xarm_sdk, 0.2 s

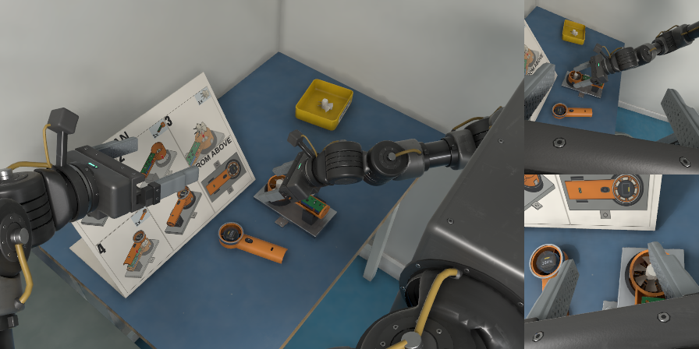R 519 -156 98, 71 17 -68, 22 -97 0, 72. L 494 155 480, -7 -92 -38, -99 0 17, 110. Camera 94 457 1030, 38 -51 -77, -80 -60 0
right.set_servo_cartesian([518.7, -155.8, 97.6, -179.7, -46.9, 12.7])
right.set_gripper_position(559)
left.set_servo_cartesian([494.1, 154.8, 480.1, 156.5, -65.2, -68.7])
left.set_gripper_position(850)

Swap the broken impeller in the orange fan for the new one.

right.set_servo_cartesian([513.2, -99.5, 90.4, -179.9, -46.2, 13.3])
right.set_gripper_position(570)
left.set_servo_cartesian([494.3, 155.2, 479.7, 156.5, -65.3, -68.8])
